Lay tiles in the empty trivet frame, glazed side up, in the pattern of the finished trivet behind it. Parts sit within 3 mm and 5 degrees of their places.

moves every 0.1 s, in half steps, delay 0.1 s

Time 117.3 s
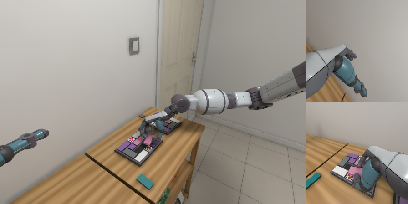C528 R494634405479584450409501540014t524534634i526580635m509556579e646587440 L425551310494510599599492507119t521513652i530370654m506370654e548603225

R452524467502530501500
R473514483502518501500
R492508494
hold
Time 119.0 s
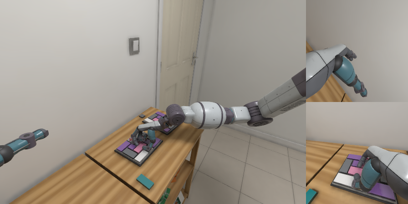C528 R485641399470584455417500555014t524534634i526580635m509556579e638602423 L425551310494510599599492506119t521513652i530370654m506370654e548603225

R500502500500498500500t500504498
hold
Rt499505498
Rt499503499i501495498
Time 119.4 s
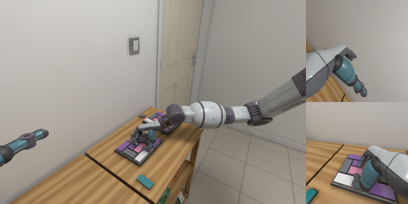C528 R485642399470584455416500555014t525534634i526580635m509556579e638602423 L425551309494510599599492506119t521513652i530370654m506370654e548603225

Rt500501500i500498500
Rt500499500i500501500
hold
Rt500498500i500502500
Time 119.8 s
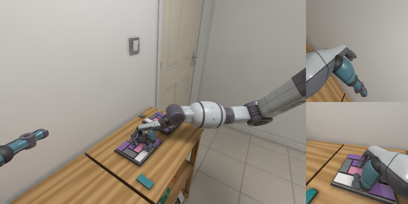C528 R485642399470584455416500555014t525533634i526580636m509556579e638602423 L425551309494510599599492506119t521513652i530370654m506370654e548603225

hold
Rt500496500i500504500
Ri499504500
Rt499496501
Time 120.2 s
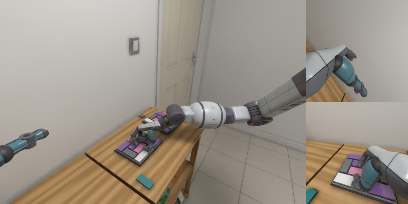C528 R485642399470584455416500555019t525530633i526584635m509556579e638602423 L425551309494510599599492506119t521513652i530370654m506370654e548603225

hold
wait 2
R500492500t499495500i499505500m500499505
R501478498t498491502i499508500m500500507
R510454497t495490508i498510506m500500507
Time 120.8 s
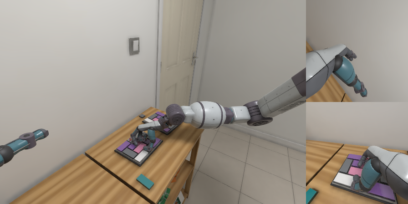C528 R485640399471584455416500555026t524525634i525588636m509555581e638601424 L425551310494510599599492506119t521513652i530370654m506370654e548603225

R524440495t496491513i497510511m500500507
R543448489t498493515i497510516m500499506
R556460484t501495510m500499505
R566456481i500502505
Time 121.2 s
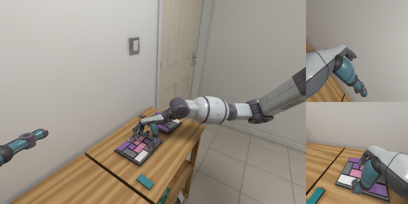C528 R492630397470584455416500555045t520513650i521603651m509554590e645599427 L425551309494510599599492506119t521513652i530370654m506370654e548603225

R569440481t501498501m500500502e555478526
R571430481t500501500e553472529
R569432481e549472528
R556444484e538476523
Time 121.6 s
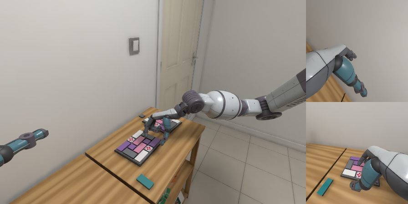C528 R507617393470584455417499555046t522513652i521603653m509554593e657595431 L425551309494510599599492506119t521513652i530370654m506370654e548603225

R539460487e525482516
R519478494t500499500
hold
R500500500
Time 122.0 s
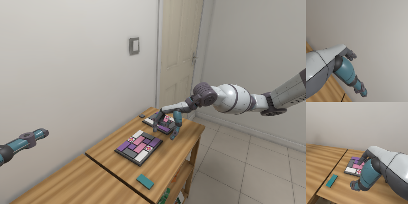C528 R514609390470584455416500555045t521513652i521603653m509554593e660592433 L425551309494510599599492506119t521513652i530370654m506370654e548603225

hold
hold
hold
hold
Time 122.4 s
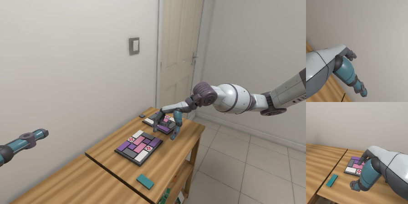C528 R514609390470584455416500555046t522513652i521603653m509554593e660592433 L425551310494510599599492506119t521513652i530370654m506370654e548603225

hold
hold
hold
hold
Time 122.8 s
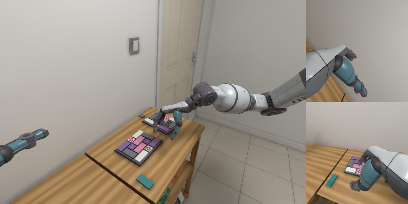C528 R514609390470584455416500555046t522513652i521603653m509554593e660592434 L425551310494510599599492506119t521513652i530370654m506370654e548603225

hold
hold
hold
hold
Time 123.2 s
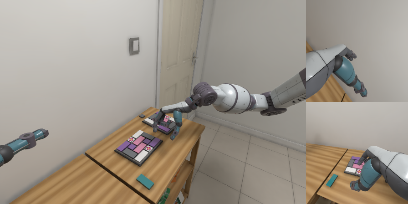C528 R514609390470584455416500555046t522513652i521603653m509554593e660592434 L425551310494510599599492506119t521513652i530370654m506370654e548603225

done
